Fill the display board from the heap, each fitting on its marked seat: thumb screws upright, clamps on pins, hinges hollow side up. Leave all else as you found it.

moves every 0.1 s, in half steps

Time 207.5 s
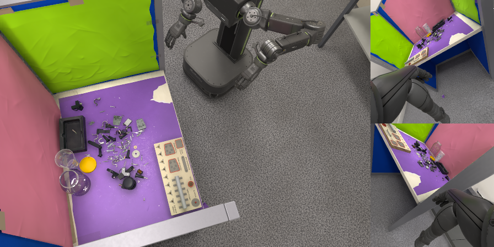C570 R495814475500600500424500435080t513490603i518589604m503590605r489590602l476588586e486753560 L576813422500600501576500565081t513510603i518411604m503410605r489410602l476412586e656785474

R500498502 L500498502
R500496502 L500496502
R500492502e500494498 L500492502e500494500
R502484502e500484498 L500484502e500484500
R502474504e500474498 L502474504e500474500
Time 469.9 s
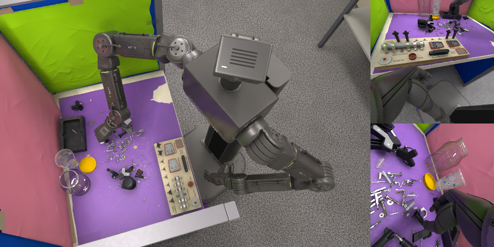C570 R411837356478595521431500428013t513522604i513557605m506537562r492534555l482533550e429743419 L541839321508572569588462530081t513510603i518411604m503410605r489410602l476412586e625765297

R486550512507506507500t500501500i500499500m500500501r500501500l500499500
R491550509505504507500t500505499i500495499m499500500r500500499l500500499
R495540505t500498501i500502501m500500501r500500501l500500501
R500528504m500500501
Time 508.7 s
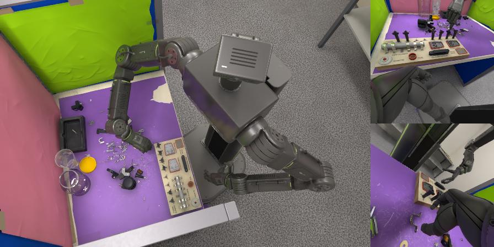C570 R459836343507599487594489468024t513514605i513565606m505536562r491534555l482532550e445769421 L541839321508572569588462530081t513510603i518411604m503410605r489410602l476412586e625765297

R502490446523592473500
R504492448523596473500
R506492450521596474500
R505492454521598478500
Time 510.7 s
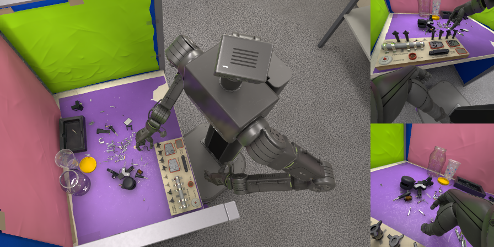C570 R459835344508590458402500480024t513514605i513565606m505536562r491534555l482532550e513786432 L541839321508572569588462530081t513510603i518411604m503410605r489410602l476412586e624765297

R492514570486554500500e586472504
R494510548490536501500
R497506528
hold
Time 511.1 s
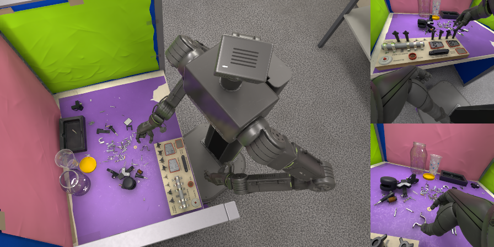C570 R458836351500588452400499499024t513514605i513565606m505536562r491534555l482532550e523782433 L541839321508572569588462530081t513510603i518411604m503410605r489410602l476412586e625765297

hold
hold
hold
hold
R499512488498500500500t500503500i500497500e488508497
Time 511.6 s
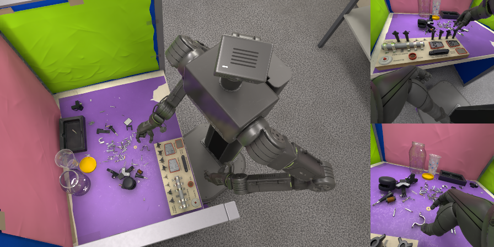C570 R458836351499588452400499500024t513514605i513565606m505536562r491534555l482532550e524782433 L541839321508572569588462530081t513510603i518411604m503410605r489410602l476412586e625765297

R499524478t500505499i501493499l501500499e481514490
R497538471496502500500t500502500i500498500l501500500e480518480
R499546472e480518478
R498546480i499502500e482516484
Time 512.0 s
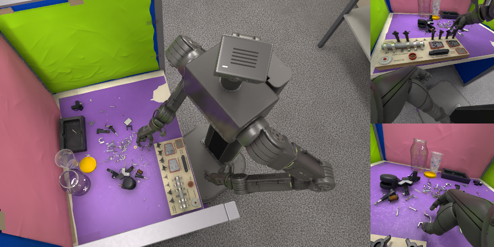C570 R458842347499587451400499501020t513517605i513562606m505536562r492534555l482532550e522784430 L541839321508572569588462530081t513510603i518411604m503410605r489410602l476412586e625764297

R499540488e481512492
R498526496e486506498
Re492502501
R500506500
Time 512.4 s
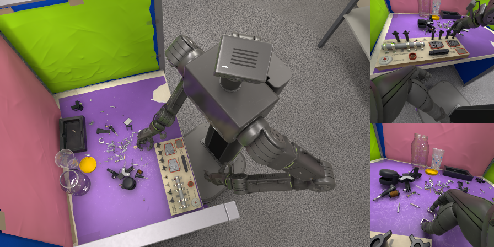C570 R458846346499587451400499501020t513516605i512562605m505536562r492534555l482532550e519786429 L541839321508572569588462530081t513510603i518411604m503410605r489410602l476412586e625765297

hold
hold
Rt499504500i500496500
Rt499506500i500494500
hold
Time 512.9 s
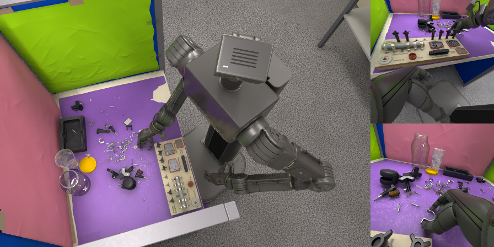C570 R458846346499587451400499501015t513519605i512558606m505536562r492534555l482532550e519786429 L541839321508572569588462530081t513510603i518411604m503410605r489410602l476412586e625765297

Rt499506500i500494500
Rt499506500i500495500
Rt499501500i500498500
Rt500506498i501495498m500500499r500500499l500501499
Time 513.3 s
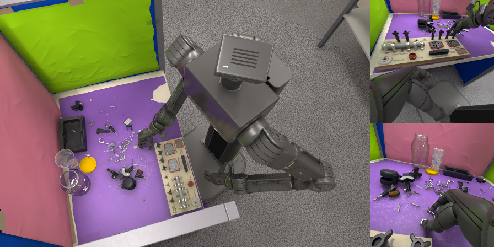C570 R458846346499587451400499501012t513521605i512556606m505536562r492534555l482532550e519786429 L541839321508572569588462530081t513510603i518411604m503410605r489410602l476412586e625765297

Ri501494498m500500498r500500498l500500498
Rt499509498i501492498m500500497
Rt499508499i501494499r500500498l500500498
Rm500500497r500500498
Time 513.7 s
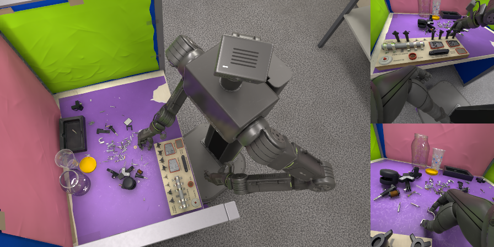C570 R458846346499587451400499501011t514521605i513555605m506537559r492534553l482533548e519786429 L541839321508572569588462530081t513510603i518411604m503410605r489410602l476412586e625765297

Rr500500498l500501498
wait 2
R498500500i501493498r500501499
R498496500
R498490500m500500499l500500499
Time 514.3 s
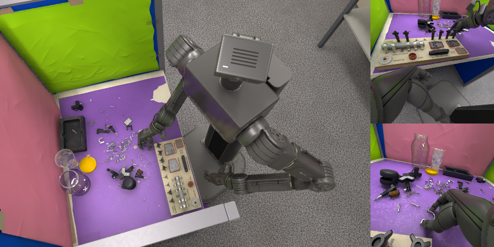C570 R458846346499587451400499501011t513522605i513555605m506537557r492535551l482534546e519786429 L541839321508572569588462530081t513510603i518411604m503410605r489410602l476412586e625765297

R498480500t500507498i500494499
R500472502
R500464502
R500462502
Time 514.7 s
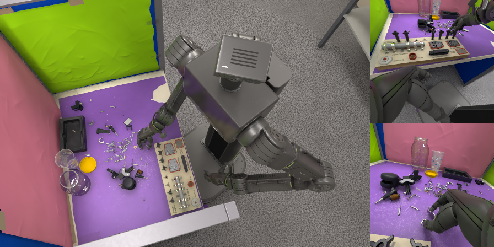C570 R458842346499587451400499501011t513522605i512555606m506537557r492535551l482534546e519785430 L541839321508572569588462530081t513510603i518411604m503410605r489410602l476412586e625765297

R500472500
R500484500
hold
hold
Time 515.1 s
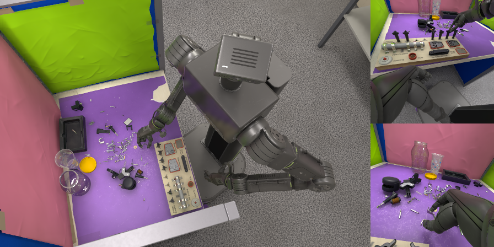C570 R458838346499587451400499501011t513522605i512555606m506537557r492535551l482534545e519785431 L541839321508572569588462530081t513510603i518411604m503410605r489410602l476412586e625765297

hold
R498480500498500502500
R500458498498498504500e494494515
R509440489498486514500
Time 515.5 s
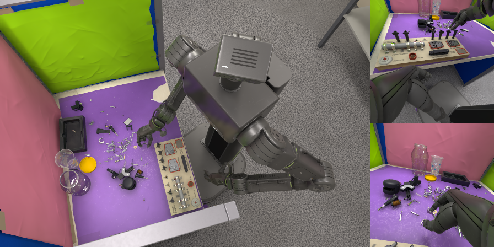C570 R458835346498587450400498500011t513522605i512555606m506537557r492535551l482534545e519784432 L541839321508572569588462530081t513510603i518411604m503410605r489410602l476412586e625765297

R521434476497470528500
R531442463495452544500
R540454454494438554500
R544464449493432562500t502506499m500500501l501500501
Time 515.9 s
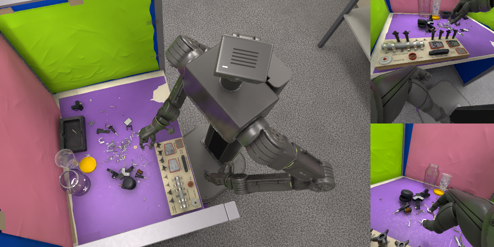C570 R463826340492585447406476477011t513522605i512555606m506537557r492535551l482534545e518782437 L541839321508572569588462530081t513510603i518411604m503410605r489410602l476412586e625765297

R547472447493428564500
R549476445493426564500
R549478445493426564500
R549478445492426566500t500507499i501492498
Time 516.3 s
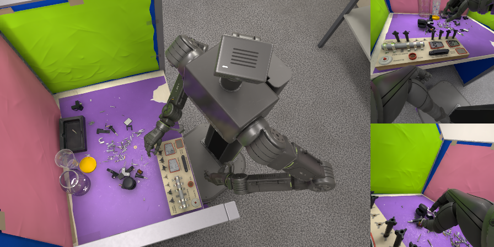C570 R470822332485579440434447447011t514522605i512555606m506537557r492535551l482534546e516781438 L541839321508572569588462530081t513510603i518411604m503410605r489410602l476412586e625765297

R547478445492426566500
R547480447490426565500
R545482447491426563500e458522479
R545486447490426565500e449526474
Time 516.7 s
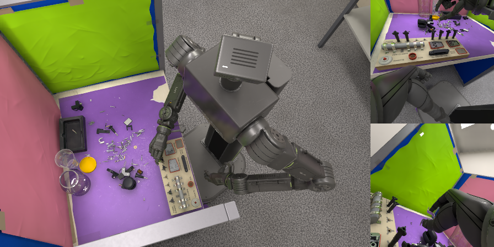C570 R477818323484570430481429433011t514522605i512555606m506537557r492535551l482534546e513784436 L541839321508572569588462530081t513510603i518411604m503410605r489410602l476412586e625765297

R543490447490426565500e435528468
R542496449488426565500e428528461
R540498448488426565500e421528454
R540502448486428565500e416528448
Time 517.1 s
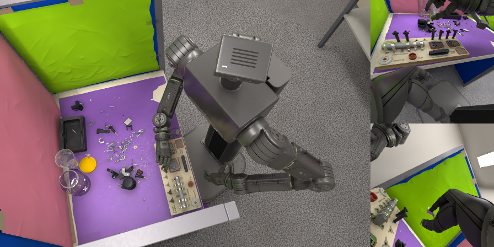C570 R484817314490561421532427439011t514522605i512555606m506537557r492535551l482534546e503788431 L541839321508572569588462530081t513510603i518411604m503410605r489410602l476412586e625764297

R538506448486428565500e412526441
R538508448486428565500e409524433
R536508448486426565500e408518425
R536506448486426567500
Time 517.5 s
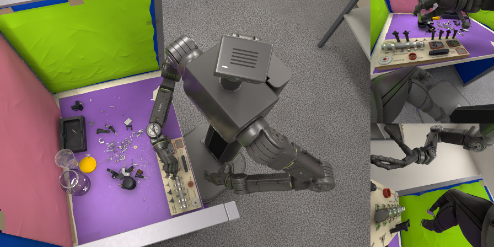C570 R491818306501553415574443465011t514522605i512555606m506537557r492535551l482534546e490792422 L541839321508572569588462530081t513510603i518411604m503410605r489410602l476412586e625765297

R537506446484426567500
R537506446484428567500
R537510446484428565500
R536518448487430563500
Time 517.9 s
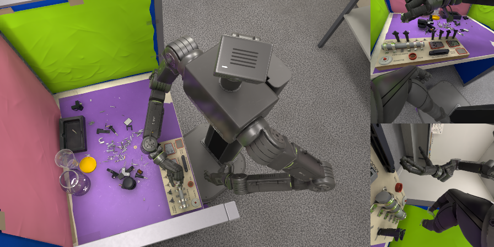C570 R497819298516549414596472502011t514522605i512555606m506537557r492535551l482534546e477793408 L541839321508572569588462530081t513510603i518411604m503410605r489410602l476412586e625764297

R534530450489434559500
R525550463491452545500
R515568478495470528500
R507570491t499507498m500500499r500500499l500500499
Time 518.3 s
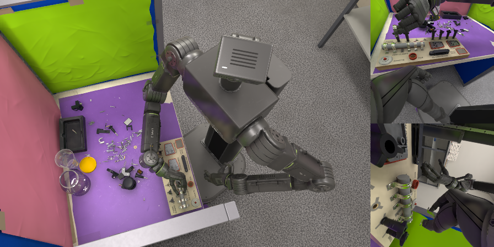C570 R501827292526550417596495527011t514522605i512555606m506537557r492535551l482534546e471792393 L541839321508572569588462530081t513510603i518411604m503410605r489410602l476412586e625764297

R504562498
R502542502
hold
hold
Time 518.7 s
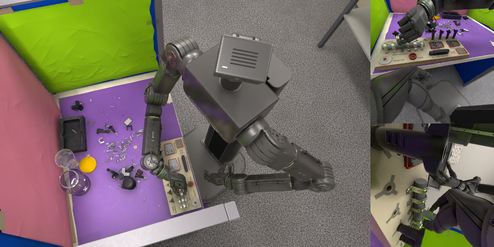C570 R502834292527550418596496529011t513522605i512555606m506537556r492535550l482534545e473792390 L541839321508572569588462530081t513510603i518411604m503410605r489410602l476412586e625764297

hold
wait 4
R498498504
hold
hold
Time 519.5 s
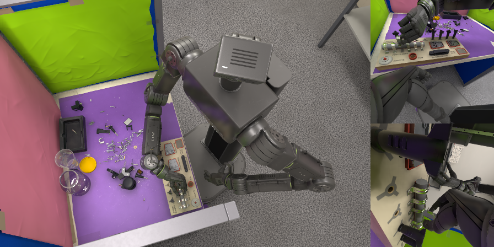C570 R501834292527550418596496528011t513522605i512555606m506537556r492535550l482533545e473792391 L541839321508572569588462530081t513510603i518411604m503410605r489410602l476412586e624764297

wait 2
R502502502498500502500
R502506502496500504500
R502510502494500503500
R500512502
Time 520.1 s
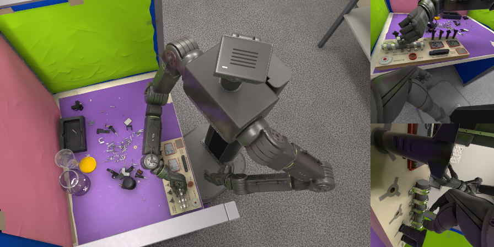C570 R502834292526549417596497528011t513522605i512555606m506537556r492535550l482533545e473792391 L541839321508572569588462530081t513510603i518411604m503410605r489410602l476412586e624764297

R500512502
R500512502
R500514502
R500514502
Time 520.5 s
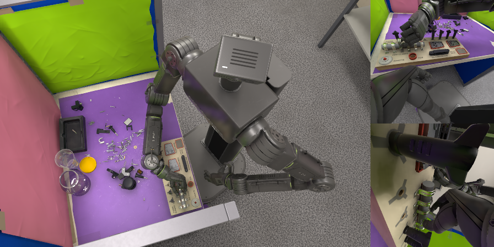C570 R502836292526548416596498528011t513522605i512555606m506537556r492535550l482533545e474793391 L541839321508572569588462530081t513510603i518411604m503410605r489410602l476412586e624764297

R500512502
R500512502
R500512502
R500512502t501506499i501493498m500500501r500500501l500500501
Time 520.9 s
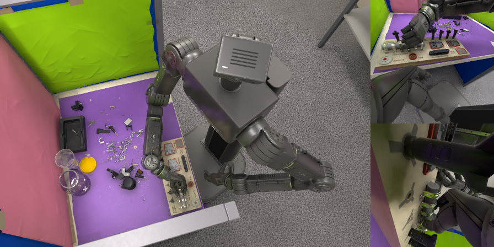C570 R502838292526548416596498528011t513522605i512555606m506537556r492535550l482533545e474793390 L541839321508572569588462530081t513510603i518411604m503410605r489410602l476412586e624764297

R500510502
hold
hold
hold
Rt500505499i500495499
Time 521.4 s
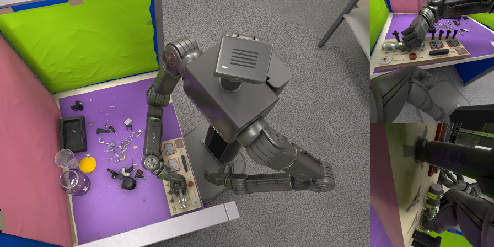C570 R502840292526548416596498528011t513521605i513555605m506536557r492535551l482533546e475793390 L541839321508572569588462530081t513510603i518411604m503410605r489410602l476412586e624764297

Rt500502500i500498500
Rt500499500i500501500
Rt500498500i500501500
Rt500498500i500502500
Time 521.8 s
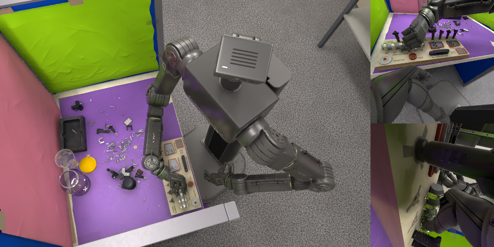C570 R502840292526548416596498528013t513520605i512556606m506537557r492535551l482533546e475793390 L541839321508572569588462530081t513510603i518411604m503410605r489410602l476412586e624764297

Rt500497500i500502500
Rt500494500i500506500m500500501r500500501
Rt500488499i500511499m500500502r500499502l500500501
Ri500511499m500499503r500499503
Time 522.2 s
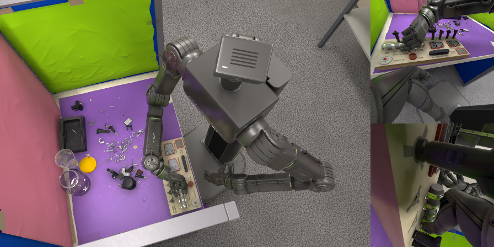C570 R502840292526548416596498528022t513515605i512562606m506536558r492535552l482533546e475793390 L541839321508572569588462530081t513510603i518411604m503410605r489410602l476412586e624764297

Rt500494500i500507500m500500504l500500502
Ri500503500
Rr500500502
Rl500500501
hold
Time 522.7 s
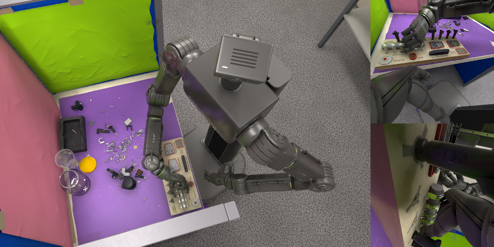C570 R502840292526548416596498528030t513510605i512569605m506536562r492534555l482533549e475793390 L541839321508572569588462530081t513510603i518411604m503410605r489410602l476412586e625764297

hold
Rt499499499l501499501
R498498504
R494488517
R488474535
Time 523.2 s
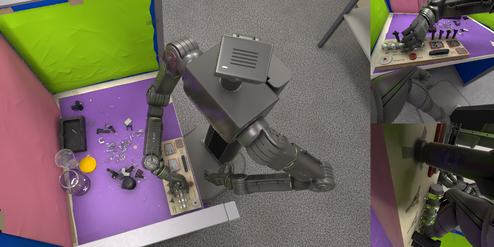C570 R501840293526548416596498528029t513511604i512569605m506536562r492534556l482532550e475793390 L541839321508572569588462530081t513510603i518411604m503410605r489410602l476412586e625764297

R478456550504506498500
R471446559507512495500
R467448559509516493500e487490579
R467458555509518491500t500500501
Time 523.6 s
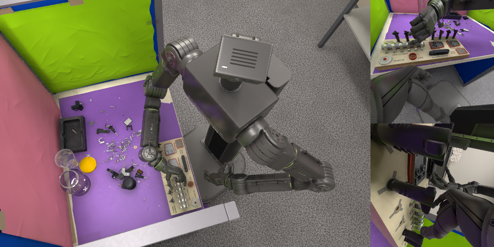C570 R497833300522550416597496524031t512509604i512569605m506536562r492534556l482532550e471792401 L541839321508572569588462530081t513510603i518411604m503410605r489410602l476412586e624764297

R475474539507514493500
hold
hold
hold
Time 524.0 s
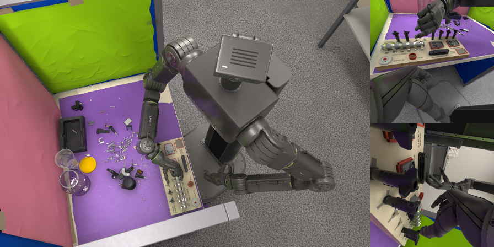C570 R494829305519552417598492518031t512509605i512569605m506536562r492534556l482532550e471791407 L541839321508572569588462530081t513510603i518411604m503410605r489410602l476412586e624765297

hold
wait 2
R500496500498502498500
R495484491493510491500
R484460478484528480500e518504514
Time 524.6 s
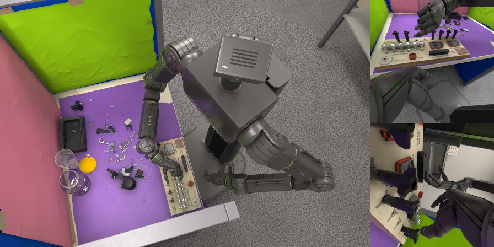C570 R494828304518550415598490515031t512509605i512569605m506536562r492534556l482532550e471791407 L541839321508572569588462530081t513510603i518411604m503410605r489410602l476412586e625765297

R464432464474552465500e531506528
R426406459468580450500e547508542
R378394472465606435500e566506558
R324400505468632426500e580502570
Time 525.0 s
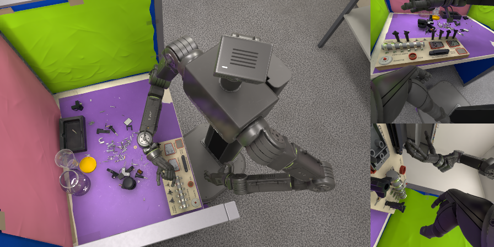C570 R482814298492534406591464479031t512509605i512569605m506536562r492534556l482532550e477792412 L541839321508572569588462530081t513510603i518411604m503410605r489410602l476412586e625765297

R278432556480650417500e593496581
R256480620498660411500e604488589
R265534682517658403500
R308578731532648399500e614468588
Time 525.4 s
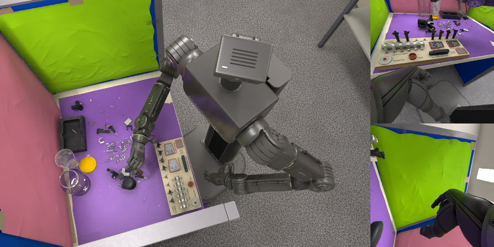C570 R444811315443550435525435428031t512509605i512569605m506536562r492534556l482532550e490790425 L541839321508572569588462530081t513510603i518411604m503410605r489410602l476412586e625765297

R369606756542630396500e613460582
R435612758546608399500e606454573
R494604735545584405500e593452563
R531582699540562416500e577456551
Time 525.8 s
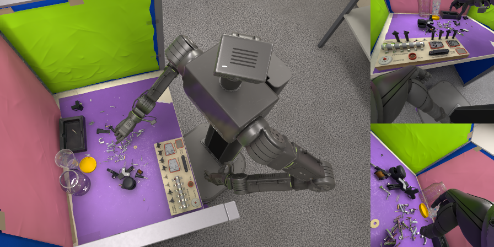C570 R433828355456588482451460422031t512509605i512569605m506536562r492534556l482532550e504783438 L541839321508572569588462530081t513510603i518411604m503410605r489410602l476412586e625765297

R544558652532542431500e560462539
R540534603522526452500e541474525
R527518558513514471500
hold
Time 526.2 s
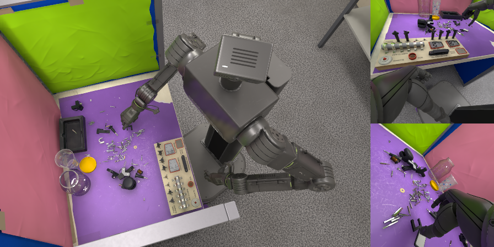C570 R439834371479598497433483428031t512509605i512569605m506536562r492534556l482532550e512778444 L541839321508572568588462530081t513510603i518411604m503410605r489410602l476412586e625765297

hold
hold
hold
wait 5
R490508513507498495500
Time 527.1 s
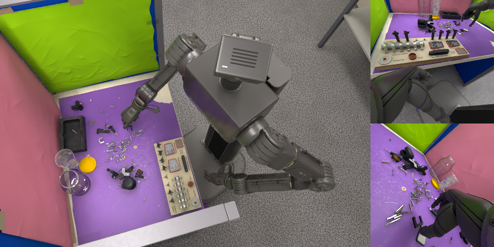C570 R440834372480598498432485428031t512509605i512569605m506536562r492534556l482532550e512778444 L541839321508572568588462530081t513510603i518411604m503410605r489410602l476412586e625765297

R483514526513496489500
R475520537520494484500
R475520539520492484500
R480514530516494488500
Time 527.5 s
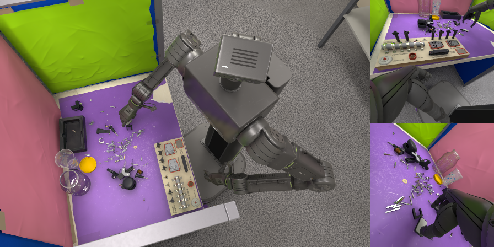C570 R437837377486599506434495425031t512509605i512569605m506536562r492534556l482532550e505777447 L541839321508572569588462530081t513510603i518411604m503410605r489410602l476412586e625765297

hold
hold
hold
hold
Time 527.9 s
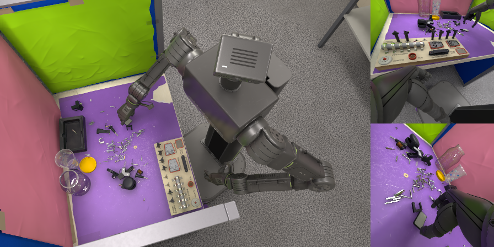C570 R436838379489599509435500424031t512509605i512569605m506536562r492534556l482532550e501775448 L541839321508572568588462530081t513510603i518411604m503410605r489410602l476412586e625765297

hold
Rt500498500i500503501
Rt500492501i500510501
Rt500485500i500516500
Rt501483498i501516498
hold
